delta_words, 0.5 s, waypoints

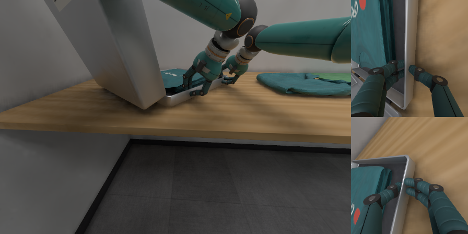R 244 148 625, -6 71 71, 79 47 -40, 3, tips 0 -22 146, 12 -3 141, -12 -1 142. L 57 147 442, -33 84 44, 59 54 -60, 1, tips 0 6 144, 12 -13 146, -12 -11 146. Base. Head 0 30. Camera 179, 0 50 87, 100 0 0

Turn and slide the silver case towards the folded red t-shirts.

R right 8 down 1 near 3 tipleft 1 close 3t500533482i500490494m500485491 L away 5 tipaway 1 close 1t500482491i500529481m500526485 B500506493
